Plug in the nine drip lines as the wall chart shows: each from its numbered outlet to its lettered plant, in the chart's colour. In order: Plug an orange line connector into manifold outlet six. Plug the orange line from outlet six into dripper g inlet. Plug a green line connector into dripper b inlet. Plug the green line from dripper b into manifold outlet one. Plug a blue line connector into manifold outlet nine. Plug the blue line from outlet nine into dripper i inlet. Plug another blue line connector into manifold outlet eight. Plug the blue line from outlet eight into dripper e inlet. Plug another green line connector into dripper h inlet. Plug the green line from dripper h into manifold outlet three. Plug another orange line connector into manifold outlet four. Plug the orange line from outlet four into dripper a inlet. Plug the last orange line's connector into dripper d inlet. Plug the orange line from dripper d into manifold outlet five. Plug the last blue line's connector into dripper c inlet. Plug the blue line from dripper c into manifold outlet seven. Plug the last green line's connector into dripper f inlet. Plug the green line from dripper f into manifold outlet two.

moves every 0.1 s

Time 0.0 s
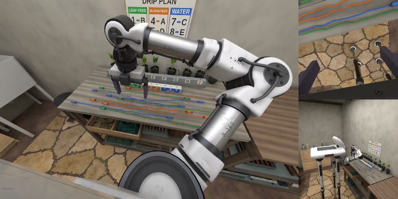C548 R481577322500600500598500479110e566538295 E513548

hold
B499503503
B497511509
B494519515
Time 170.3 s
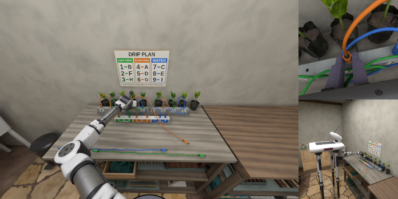C534 R459637418501570571600498500015e428600292 E500534

R500508500
hold
hold
hold
R500507500
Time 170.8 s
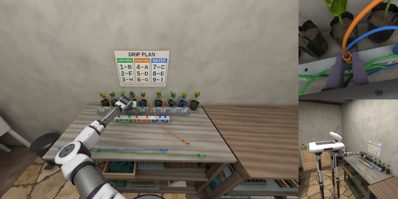C534 R459638418501570572600499500015e428601292 E500534

R500511500
R500514500
R500516500
R500516500
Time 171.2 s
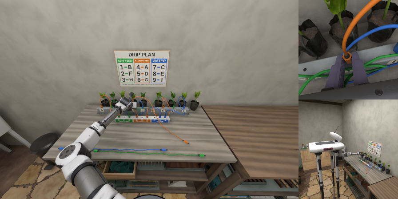C534 R459640418501569572600499500015e429602291 E500534

R500511500
R500506500
R500501500e500495502
R500499500e500494502
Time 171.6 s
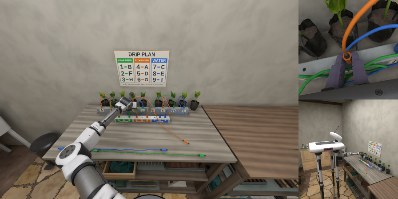C534 R459639418501570572600498500015e429602291 E500534

hold
hold
hold
R500499499500500500512
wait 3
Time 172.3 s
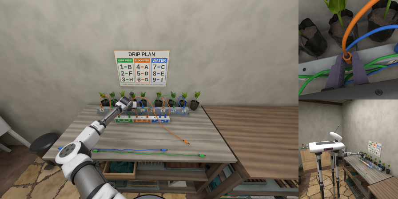C534 R459640418501570571600499500015e429601291 E500534

hold
hold
R500495496
R499483488
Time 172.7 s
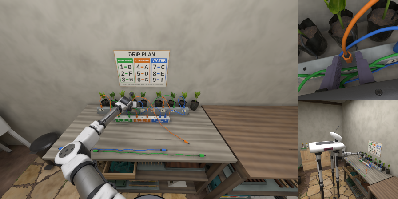C534 R459638417501570571600498500026e428601291 E500534

R498468477
R498455467499499499500e482477478
R505452460494497497500e485469482
R516456454485494494497e493464493
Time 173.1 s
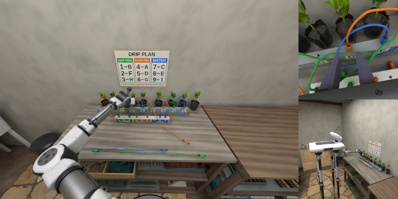C534 R460621404501573569600496502027e422592283 E500534

R532470454478491491500e502466508
R549488457475489489500
R561502461473487488500
R567509464471487488500
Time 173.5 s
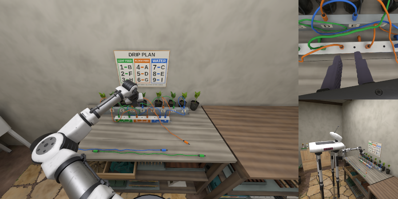C534 R479615386506591541596484521024e426582290 E500534

R568512466469487487500
R568513467469486487500
R568512467469486487500
R569511467470487486500
